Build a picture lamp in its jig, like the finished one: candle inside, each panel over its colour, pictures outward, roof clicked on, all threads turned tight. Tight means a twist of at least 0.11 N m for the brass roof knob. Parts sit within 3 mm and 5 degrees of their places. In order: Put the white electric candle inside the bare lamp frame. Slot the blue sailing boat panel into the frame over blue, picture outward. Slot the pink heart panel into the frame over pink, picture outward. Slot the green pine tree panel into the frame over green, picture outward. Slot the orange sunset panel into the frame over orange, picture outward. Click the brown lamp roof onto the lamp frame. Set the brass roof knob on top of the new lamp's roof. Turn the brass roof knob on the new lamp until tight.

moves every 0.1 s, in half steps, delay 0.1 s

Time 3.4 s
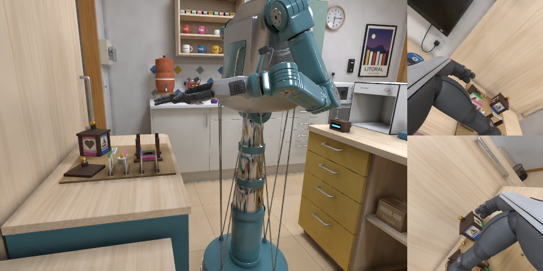C515 R454534544448510415417517553096t515488623i521606624m504606625e553517617 L502513429445515582580484557096t515512623i521394624m504394625e598520453

hold
B501502504
B505507514
B510515527
B515523541
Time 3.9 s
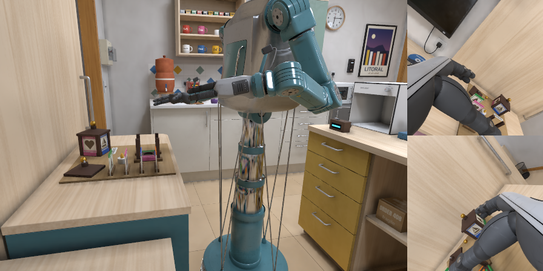C515 R452534536451510413415517550096t515488623i521606624m504606625e548517613 L505513424441515580578484560096t515512623i521394624m504394625e600520451

B519529552
B521534561
B523538568
B524540573
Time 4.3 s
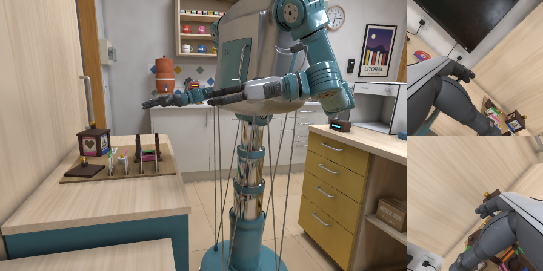C515 R448534500468510406407517533096t515488623i521606624m504606625e529517593 L520513399428515568566484574096t515512623i521394624m504394625e609520443

B524541574
B524540572
B523538568
B521534561
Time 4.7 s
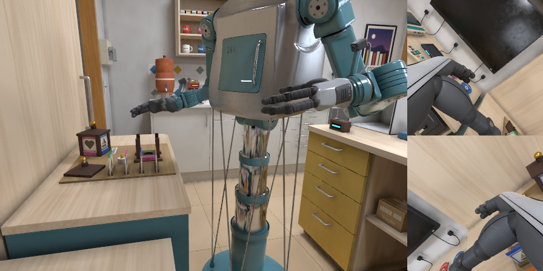C515 R453534456489510401402517512096t515488623i521606624m504606625e511517565 L545513374415515550548483586096t515512623i521394624m504394625e622520436

B518529552
B514522541
B510515529
B505508516
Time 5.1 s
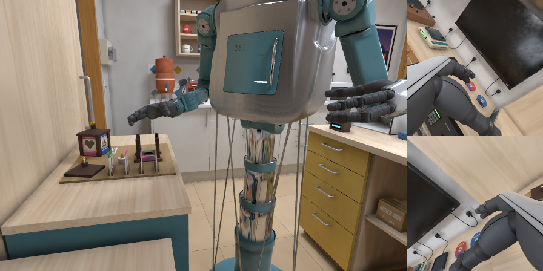C515 R460534430502511401401517499096t515488623i521606624m504606625e503517546 L563513361409515539536483592096t515512623i521394624m504394625e631520434

hold
hold
hold
hold
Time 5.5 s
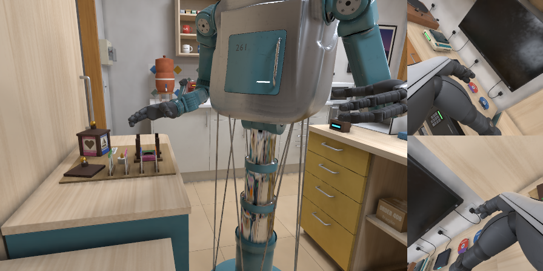C515 R460534430503510401401517498096t515488623i521606624m504606625e503517545 L563513361409515538535484592096t515512623i521394624m504394625e631520434

hold
hold
hold
hold
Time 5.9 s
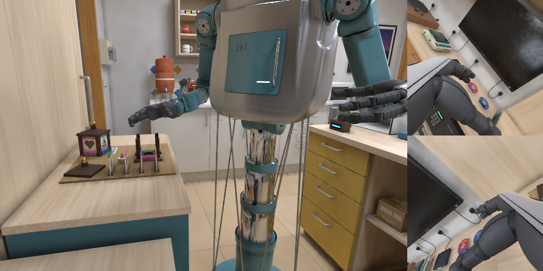C515 R460534430503510401401517498096t515488623i521606624m504606625e503517545 L564513361409515538535483592096t515512623i521394624m504394625e631520434

hold
Ri501500500m501500500
Ri502500500m502500500
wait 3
Ri501500500
hold
R498500502500498502500t500502501i500494501m500497500
R487500511500492516500t500508501i500489501m500492500
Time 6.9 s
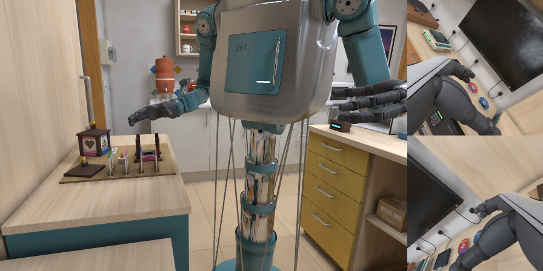C515 R460534430504510401401517498096t515488623i524605624m506606625e503517545 L564513361409515538535483592096t515512623i521394624m504394625e631520434

R478500520501486530500t500512501i500486501m500488500
R475502523504482533500t500513501i500488500m500488500e573510478
R477508522509482529500i500489500m500488500e603520445
R479510524509484527500t500505499i500496500m501488500e579518445
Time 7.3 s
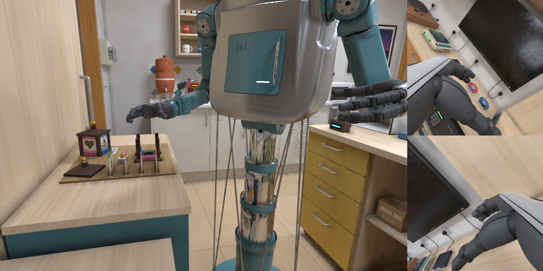C515 R456535433512514402401498488075t515501626i524589626m506593625e516519540 L564513361409515538535484592096t515512623i521394624m504394625e631520434

R481506522507484527500t500503498i500496500m501495500e525508473
R477506526510482531500t500507499i500497500m500495500e471500511
R463514540523474543500t500506500i500495499m500496499e429490542
R451522555536468552500t499500500i501500500m500499500e407478556
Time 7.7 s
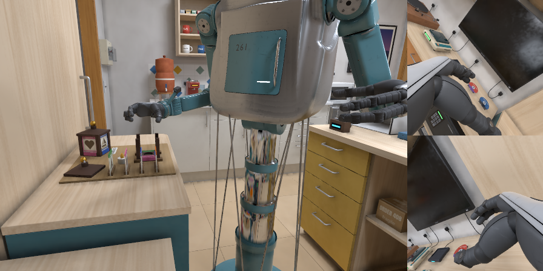C515 R452537439520526405406478474061t515507624i524584626m506585625e513519541 L564513361409515538535483592096t515512623i521394624m504394625e631520434

R445526562546466552500t500503500i500499500m500499500
R442524566557472547500t501515499i500493500m500494499
R437514573566478542500t501500500i500499500m500499500
R437502575568484536500t500499500e385392575
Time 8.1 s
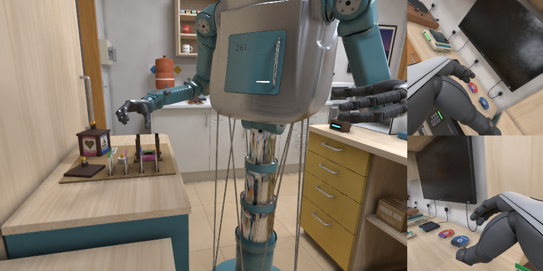C515 R440544454523565428427463443049t516516624i524579625m506580625e490506557 L564513361409515538535483592096t515512623i521394624m504394625e631520434

R439496574565492530500e420414547
R442498570562500525500
R448510565554506518500
R455528557547510513500
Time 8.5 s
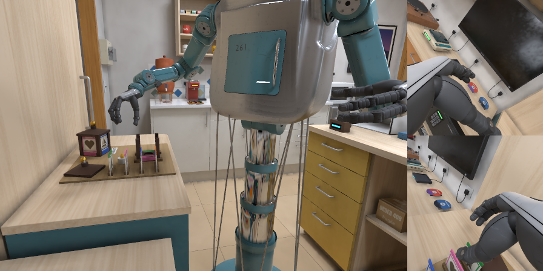C515 R427545470510594467436480426055t515511624i524582625m507582625e478493563 L564513361409515538535483592096t515512623i521394624m504394625e631520434

R460554554545512511500
R464576546541512511500
R474592533527508507500
R485596522514504504500
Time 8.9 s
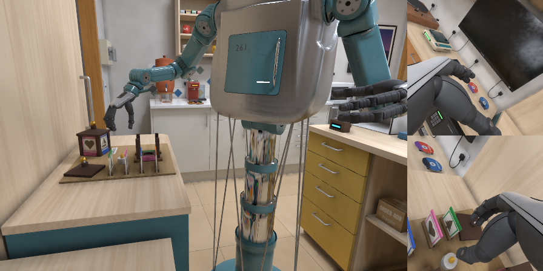C515 R419557482501600496431498428055t515511624i524582625m507582625e476497559 L564513361409515538535483592096t515512623i521394624m504394625e631520434

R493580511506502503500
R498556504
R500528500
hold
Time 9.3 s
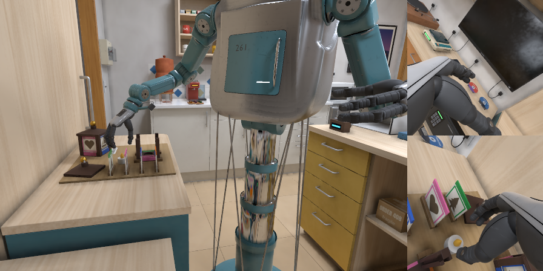C515 R417572485500600500430500429055t515511624i524582625m507582625e477502556 L564513361409515538535483592096t515512623i521394624m504394625e631520434

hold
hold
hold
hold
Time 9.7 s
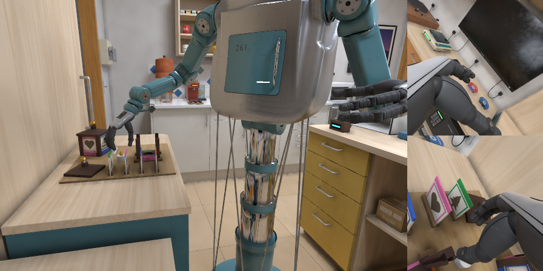C515 R417573484500600500430500429055t515511624i524582625m507582625e477502555 L564513361409515538535483592096t515512623i521394624m504394625e631520434

hold
R492500517
R484502536
R474506553500500498500
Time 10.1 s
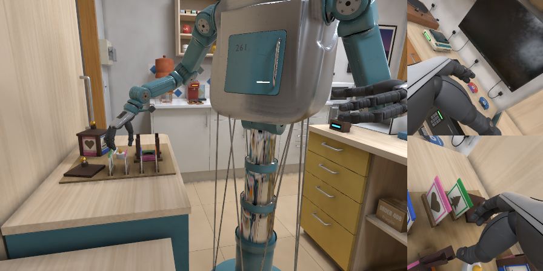C515 R416573487500600500430500429055t515511624i524582625m507582625e477500557 L564513361409515538535483592096t515512623i521394624m504394625e631520434

R471506561
R474504555
R481504540
R490502521
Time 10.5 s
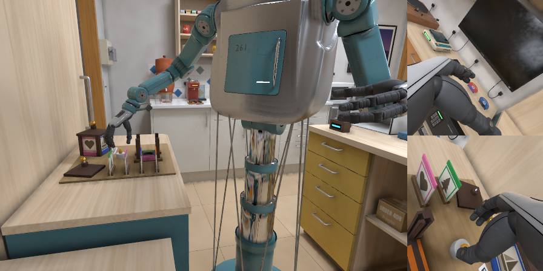C515 R411574498501600500430500429055t515511624i524582625m507582625e472492561 L564513361409515538535483592096t515512623i521394624m504394625e631520434

hold
R500500502
R500500500
hold
R500510500t500502500i500499500m500499500
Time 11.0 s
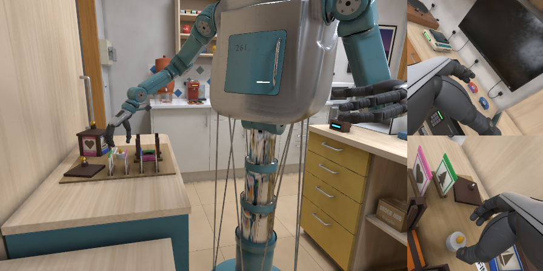C515 R410574500500600500430500429056t515511624i524582625m507582625e472491561 L564513361409515538535483592096t515512623i521394624m504394625e631520434

R500528504t500509500i499496500m500496500
R500540504500500502500t500503500i500498500m500499500
R500542504t500509499i500495499m500495499
R502540502t500497500i500501500m500501500
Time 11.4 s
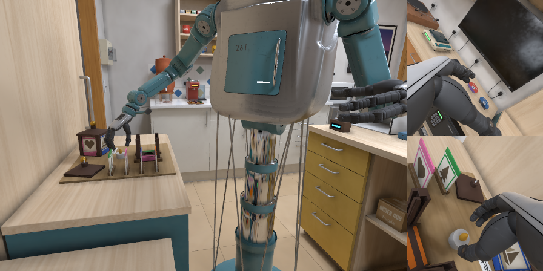C515 R410580501500600500430500429048t515516625i524579625m507580625e472495559 L564513361409515538535483592096t515512623i521394624m504394625e631520434

R500536500
R500526500
R500512500
hold
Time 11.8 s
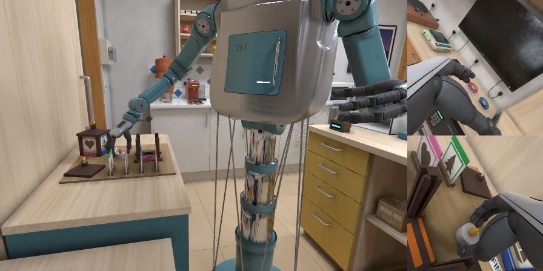C515 R410586501500600500430500429051t515514625i524580625m507580625e471497556 L564513361409515538535483592096t515512623i521394624m504394625e631520434

hold
Rt500503500i500497500m500497500
Rt500505500i500492500m500492500
Rt500505500i500490500m500490500
Rt500505500i500495500m500495500
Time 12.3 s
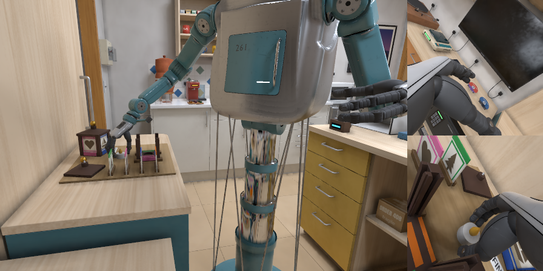C515 R410586501500600500430500429043t515517625i524575625m507576625e471497556 L564513361409515538535483592096t515512623i521394624m504394625e631520434

Rt500504500i500496500m500496500
Rt500504500
Rt500501500i500499500m499500500
Rt500508498i500496499m500497499
Rt501517496i499492498m500492498
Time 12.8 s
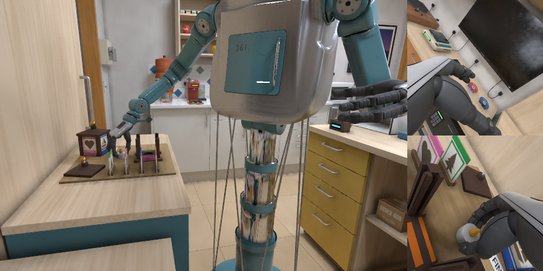C515 R410586501500600500430500429035t515521625i524570625m506571625e471497556 L564513361409515538535483592096t515512623i521394624m504394625e631520434

Rt502522494i499489497m500489496
R500496500t501518495m500491497
R500474500t501517496m499491497
R500448500t501516496i499491498
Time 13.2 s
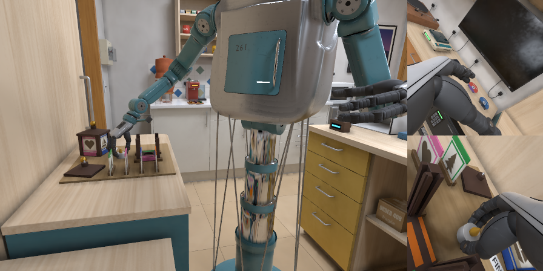C515 R410586501500600500430500429030t515524624i524569625m507569625e472496557 L564513361409515538535483592096t515512623i521394624m504394625e631520434

R500418500t501514497m500492498
R502398500t501513497i499492498m500493498
R510402499500504498500t501512498i499493499m500494499
R520418498500508498500t501510498i499494499m500495499
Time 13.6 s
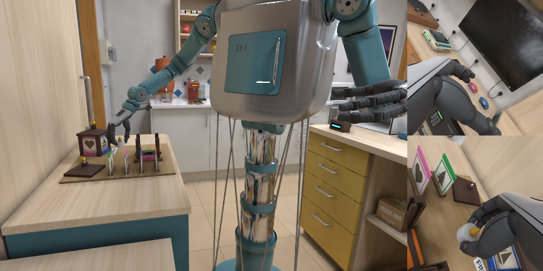C515 R411568501499600500430499429031t515523624i524569625m506569625e473487565 L564513361409515538535484592096t515512623i521394624m504394625e631520434

R532444500500520500500t501509498
R540468501500530500500t501508498i499496499m500496498
R554486502500540500500t500506499m500497499
R564494499500544500500i499497499
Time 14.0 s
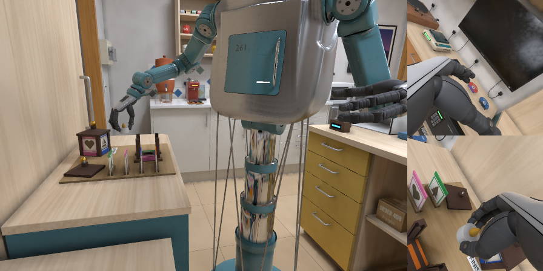C515 R418557501500600500419500442031t516522624i524569625m506569625e487493567 L564513361409515538535483592096t515512623i521394624m504394625e631520434

R573500498500542500500t500509499i500496499
R573500498500536500500t501510498i500495499m500496499
R561502499502528500500t501511498
R544506501502522498500t501510498i499495499
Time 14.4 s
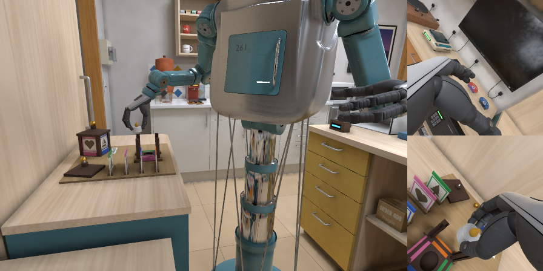C515 R433557501500600500405500467031t515522624i524569625m506569625e507504562 L564513361409515538535483592096t515512623i521394624m504394625e631520434

R534516500500516498500t501509498
R528528499500512500500t501508499
R518546498500506500500t501507499i499496500m500496499
R510560499
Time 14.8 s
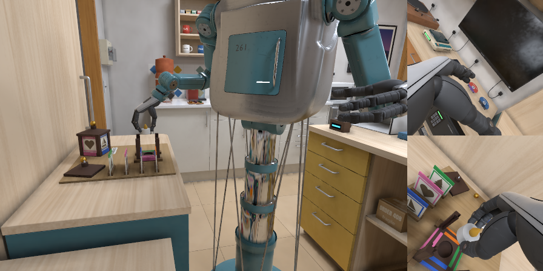C515 R440561501500600500402500478031t516522624i524569625m506569625e516507557 L564513361409515538535483592096t515512623i521394624m504394625e631520434

R502562500m500497499
R500552500t500506499i500497499
R500532502t500504499m500498499
Rt500503499i500498499m500499499
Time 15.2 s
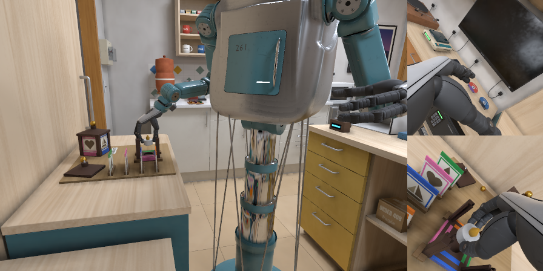C515 R440573501500600500402500478032t516522624i524569626m506569625e517510554 L563513361409515538535483592096t515512623i521394624m504394625e631520434

hold
Rt500507499i499497499m500498499
Rt500511498i499495499m500495499
Rt501516497i499492498m500493498
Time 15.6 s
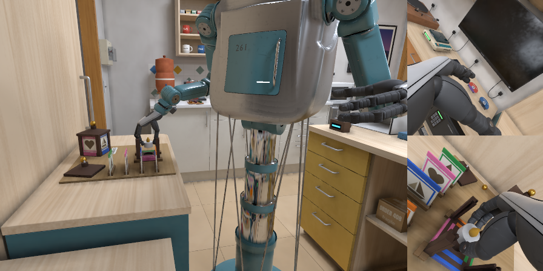C515 R440574501500600500402500478032t516522624i524569625m506569625e517510554 L564513361409515538535483592096t515512623i521394624m504394625e631520434

R500502500t501516497
R500514498504500500500
R500528498508500501500t501513497
R500534498508500501500t501511498i499494499m499494499
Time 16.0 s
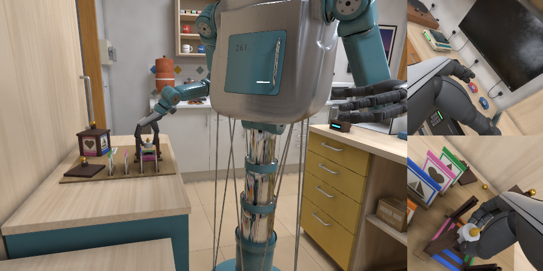C515 R440576501500600502402500478031t516523624i524569625m507569625e517511552 L564513361409515538535484592096t515512623i521394624m504394625e631520434

R498532498506500501500t501509498i499495499m499495499
R500524498504500500500t501508499i499496499m500496499
R500514500t500506499m500497499
R500508498t500506499i500497499
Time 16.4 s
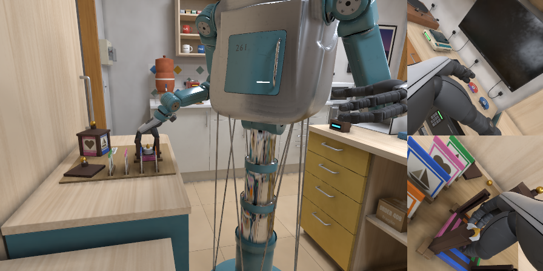C515 R440582500500600506402501478031t516522624i524569625m506569625e517513549 L564513361409515538535483592096t515512623i521394624m504394625e631520434

R500504496t500505499m500498499
R500504498494500499500i500497500
R500506502490500497500t500507499m500497499
R499508506488500497500t500510498i499496499m500496499
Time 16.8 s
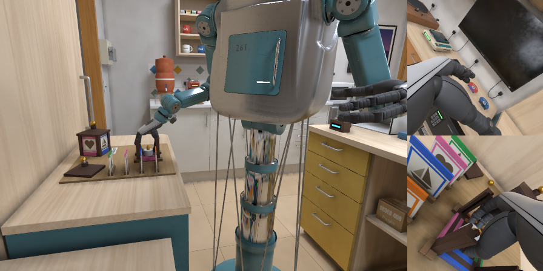C515 R440582500500600503402501478032t516522624i524569625m506569625e517513550 L564513361409515538535483592096t515512623i521394624m504394625e631520434

R499510506490500497500t500511498i499495499
R499512506t500510498
Rt501511498m500496499
hold
